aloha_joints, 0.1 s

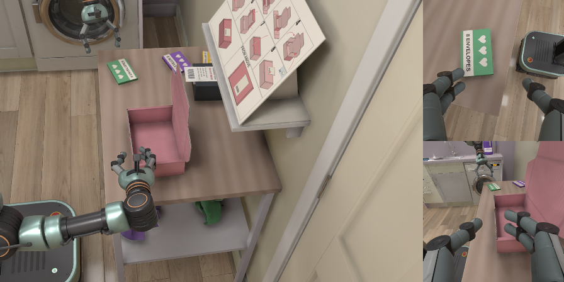R joints 9 24 93 97 -93 11, 459 -152 960, -1 95 -31, 100 0 0, 33, tips 0 -26 146, 12 24 147, -12 24 147. L joints -22 74 94 108 -61 -2, 396 431 870, 16 -52 -84, -98 -19 -7, 88, tips 0 54 146, 12 -52 147, -12 -52 147. Torso joints 734. Base. Camera 421 -941 1967, 20 62 -76, 98 -19 10
[-0.391, 1.291, 1.642, 1.887, -1.059, -0.034, 0.70, 0.000, 0.054, 0.146, 0.012, -0.052, 0.147, -0.012, -0.052, 0.147, 0.151, 0.425, 1.619, 1.689, -1.616, 0.191, 0.26, 0.000, -0.026, 0.146, 0.012, 0.024, 0.147, -0.012, 0.024, 0.147, 0.734, 0.000, 0.000, 0.000]

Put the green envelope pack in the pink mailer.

[-0.371, 1.273, 1.644, 1.860, -1.078, -0.016, 0.70, 0.000, 0.054, 0.146, 0.012, -0.052, 0.147, -0.012, -0.052, 0.147, 0.159, 0.424, 1.602, 1.690, -1.621, 0.183, 0.25, 0.000, -0.025, 0.146, 0.012, 0.024, 0.147, -0.012, 0.024, 0.147, 0.734, 0.007, -0.007, 0.001]
